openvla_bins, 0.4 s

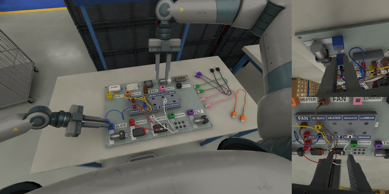R 78 -98 570, 1 87 49, 100 -2 1, 33. L -201 134 596, 75 23 62, -19 -83 53, 14. Base. Head -11 57. Camera 645, 0 -54 -84

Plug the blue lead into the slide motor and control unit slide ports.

128 128 128 128 128 128 65 128 137 141 128 128 128 0 128 128 128 128 128
